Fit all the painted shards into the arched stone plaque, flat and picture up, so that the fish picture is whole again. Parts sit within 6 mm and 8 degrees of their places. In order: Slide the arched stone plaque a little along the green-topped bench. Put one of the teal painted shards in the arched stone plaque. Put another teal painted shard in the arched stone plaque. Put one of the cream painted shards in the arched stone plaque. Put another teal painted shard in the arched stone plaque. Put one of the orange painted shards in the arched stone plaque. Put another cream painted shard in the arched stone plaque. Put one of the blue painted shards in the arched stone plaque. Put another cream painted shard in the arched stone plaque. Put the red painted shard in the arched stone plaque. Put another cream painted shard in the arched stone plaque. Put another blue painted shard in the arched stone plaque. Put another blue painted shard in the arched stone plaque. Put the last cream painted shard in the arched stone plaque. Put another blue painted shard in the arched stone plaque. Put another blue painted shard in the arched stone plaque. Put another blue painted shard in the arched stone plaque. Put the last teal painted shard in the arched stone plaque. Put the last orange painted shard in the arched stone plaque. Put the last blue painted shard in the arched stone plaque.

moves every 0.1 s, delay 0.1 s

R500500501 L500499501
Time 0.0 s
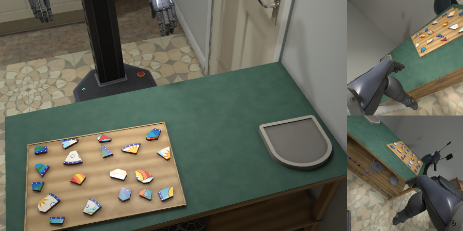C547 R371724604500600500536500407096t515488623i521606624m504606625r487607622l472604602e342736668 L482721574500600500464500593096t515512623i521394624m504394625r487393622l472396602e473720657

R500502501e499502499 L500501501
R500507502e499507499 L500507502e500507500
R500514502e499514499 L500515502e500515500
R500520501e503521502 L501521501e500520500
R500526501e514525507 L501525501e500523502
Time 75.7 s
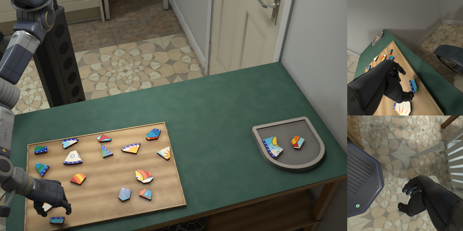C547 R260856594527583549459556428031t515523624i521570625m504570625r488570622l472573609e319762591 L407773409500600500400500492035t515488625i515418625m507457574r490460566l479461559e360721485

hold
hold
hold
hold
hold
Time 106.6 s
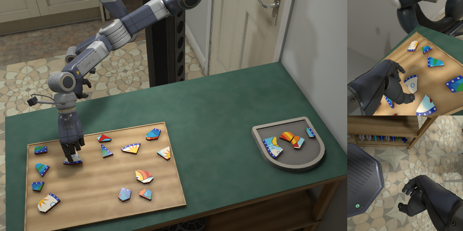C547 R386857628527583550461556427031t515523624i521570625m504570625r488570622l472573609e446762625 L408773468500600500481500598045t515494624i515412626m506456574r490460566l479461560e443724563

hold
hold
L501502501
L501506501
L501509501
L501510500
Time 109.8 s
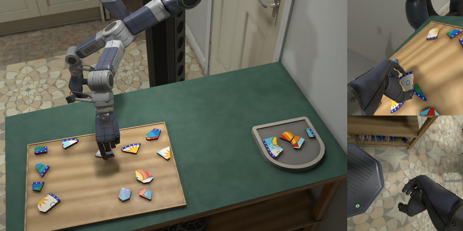C547 R386857628527583550461556427031t515523624i521570625m504570625r488570622l472573609e446762625 L441772468500600500487500599032t515485624i515420625m506455563r490457556l478458551e444731571

L564500500500504500500e509508487
L564499500500504500500e511507482
L564499500500505499500e513507477
L564499500500505499500e515506473
L564500500500504500500e519505469
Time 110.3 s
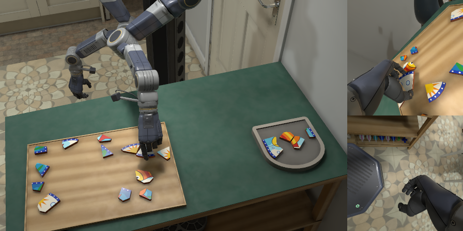C547 R386857628527583550461556427031t515523624i521570625m504570625r488570622l472573609e446762625 L476771467500600500496500600032t515485624i515420625m506455563r490457556l478458551e449736564

L563500500500504500500e522503467
L563499500500504500500e526502465
L563499500500504500500e530500463
L563499500500505500500e534499463
L563499500500505500500e538497464
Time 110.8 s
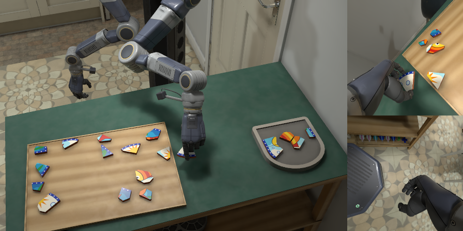C547 R386857627527583550461556427031t515523624i521570625m504570625r488570622l472573609e446762625 L510771467500600500503500600032t515485624i515420625m506455563r490457556l478458551e462737545

L563499500500504500500e542495465
L563499500499504500500e545493468
L563499500499504499500e549492472
L563499500500504499500e553490476
L563499500500504500500e556488480
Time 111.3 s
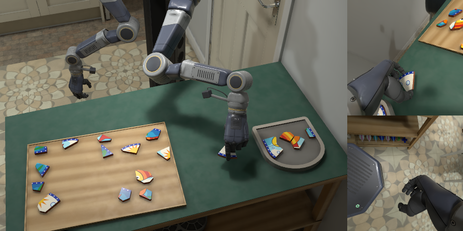C547 R386857627527583550461556427031t515523624i521570625m504570625r488570622l472573609e446762625 L545772466500600500512500599032t515485624i515420625m506455563r490457556l478458551e486734527

L563500501499504500500e559487485
L562501501499504500500t502488499i500512499m500500499e560486490
L559501501499503499500e560485495
L553501501500503499500
L539501501
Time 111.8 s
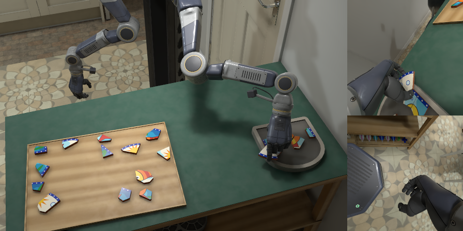C547 R386857627527583550461556427031t515523624i521570625m504570625r488570622l472573609e446762625 L578773466500600500520500598032t516485624i514419625m506455563r490457556l478458551e518727520

L524502501499501500500
L511500501
L504499501
hold
hold
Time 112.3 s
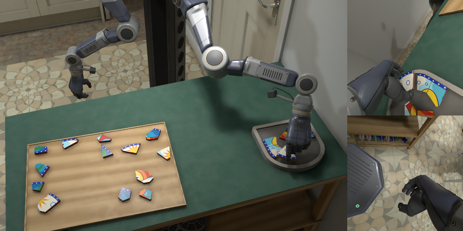C547 R386857627527583550461556427031t515523624i521570625m504570625r488570622l472573609e446762625 L591774466500600500522500597032t516485624i514419625m506455562r490457556l478458551e531723522

Lt499488499i502512499
hold
hold
hold
hold
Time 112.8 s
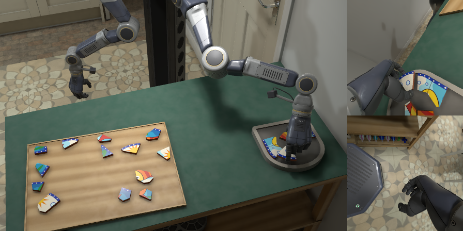C547 R386857627527583550461556427031t515523624i521570625m504570625r488570622l472573609e446762625 L591774466500600500522500598032t515485625i515419625m506455562r490457556l478458551e531723522

L498498502
hold
L498498501500501500500
hold
hold
L500501502
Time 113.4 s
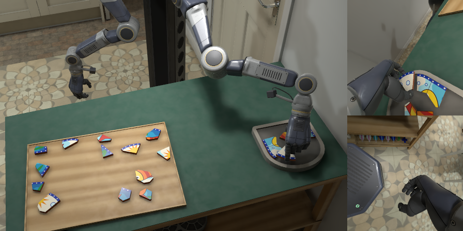C547 R386857627527583550461556427031t515523624i521570625m504570625r488570622l472573609e446762625 L591773466500600500523500597032t515485625i515419625m506455562r490457556l478458551e531723522

L499503502
L499505502
L499506501
L500507501
L500506501
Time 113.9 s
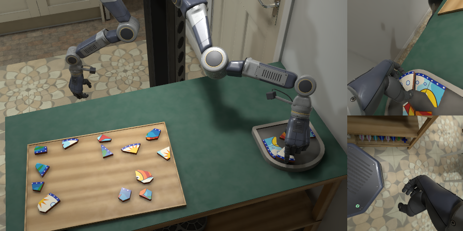C547 R386857627527583550461556427031t515523624i521570625m504570625r488570622l472573609e446762625 L590776466500600500523500597032t515485625i515419625m506455562r490457556l478458551e531724522

L500504502
L499502501t501491499i500509499
L499500501t500497500i500503500
Lt500501500i500499500
Lt500502500i501498500
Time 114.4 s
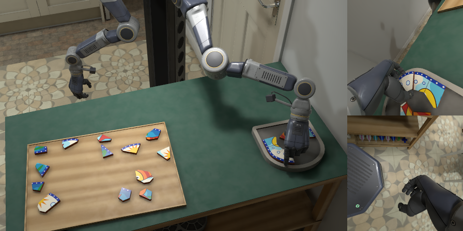C547 R386857627527583550461556427031t515523624i521570625m504570625r488570622l472573609e446762625 L590778466500600500523500597033t515485625i515419625m506455562r490457556l478458551e531725523

Lt500503500i500497500
Lt500504500i500496500
Li500496500
hold
Lt500502500i500501500m500501505r500501502l500500502
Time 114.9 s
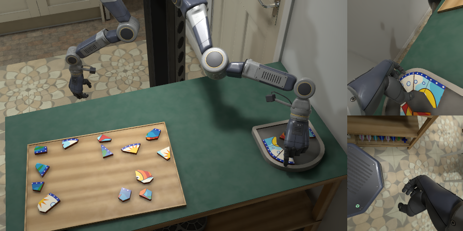C547 R386857627527583550461556427031t515523624i521570625m504570625r488570622l472573609e446762625 L590778466500600500523500597040t515490625i515414625m506455562r490457556l478458551e531725523

Lm500502507r500502506l501502505
Lm500500506
Lm500500503r500501504
hold
Lm500500501
L500496501
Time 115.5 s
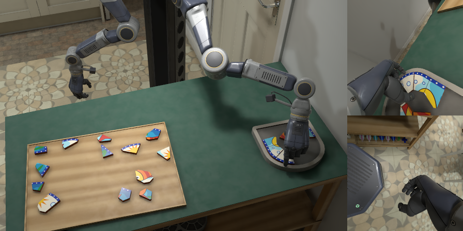C547 R386857627527583550461556427031t515523624i521570625m504570625r488570622l472573609e446762625 L590778466500600500523500597041t515491625i515415625m506457570r490459562l479460556e531725523

L500492501
L500490502m500500502r500500502l500500501
L498489502t500498500i500504500m500500504r500501504l500501504
L492488502t500490500i500512500
L483488502500502500500
